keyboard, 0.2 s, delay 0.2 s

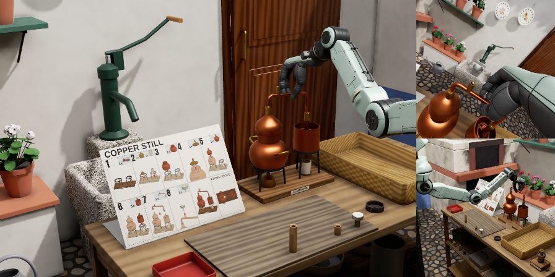R 261 523 1863, -20 98 9, -49 -17 86, 20, tips 19 36 149, 31 75 150, 9 75 150, -13 49 71. Base. Camera 1706, -1 34 94, 100 3 0

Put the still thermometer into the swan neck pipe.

> r4 z3 thumb 1 -1 0 index 0 2 0 middle 0 2 0 ring 0 0 1
